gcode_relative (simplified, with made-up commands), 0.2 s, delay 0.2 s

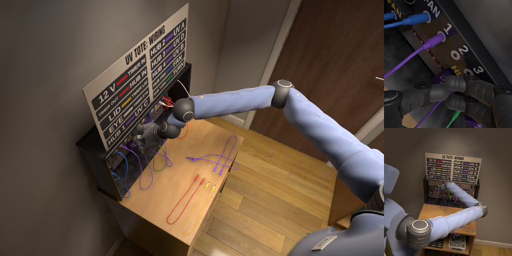R 921 38 162, 62 28 -74, 77 -43 48, 0, tips 0 -10 159, 15 3 159, -15 7 160. Base. Camera 311 341 1132, 41 -45 -79, -68 -73 7

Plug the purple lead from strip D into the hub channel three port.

G91 G1 X-2.0 Y-0.1 Z4.1 A0.8 B-0.3 C-0.8 S0.0
